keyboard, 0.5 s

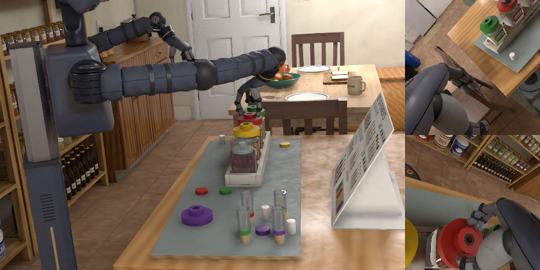R 126 494 1959, 0 100 1, -77 -1 63, 53, tips 15 13 124, 24 81 126, 6 81 125, -10 40 66, -22 39 59. L -114 384 2345, 1 100 0, -89 1 45, 56, tips 16 -11 124, 23 -82 126, 6 -82 125, -10 -40 66, -21 -39 59. Base. Camera 669, -2 28 96, 100 8 0

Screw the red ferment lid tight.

R> f3 x30 thumb 0 10 0 index 0 -13 0 middle 0 -13 0 L> x1
